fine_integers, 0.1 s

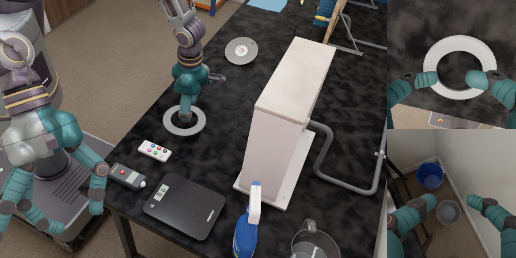R 747 -396 307, 53 -34 -77, -45 -89 8, 56, tips 0 -44 232, 37 164 207, 0 40 234, -37 164 207. L 694 234 52, -1 6 -100, 25 -97 -6, 47, tips 0 39 209, 37 -158 212, 0 -36 211, -37 -164 206. Camera 1128 -597 973, -30 60 -74, 88 47 2
74717,-39600,30689,26925,-5967,9261,5589,0,-4383,23189,3685,16392,20665,0,4036,23424,-3685,16392,20665,69375,23357,5163,-30558,-3913,17,4662,0,3920,20949,3685,-15763,21241,0,-3571,21081,-3685,-16410,20624

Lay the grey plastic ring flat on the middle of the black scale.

74752,-39584,30672,26920,-5961,9263,5616,0,-4404,23220,3685,16321,20648,0,4148,23432,-3685,16383,20676,67564,25428,3809,-30381,-4565,111,4710,0,3947,20757,3685,-16446,20575,0,-3593,21072,-3685,-16422,20610
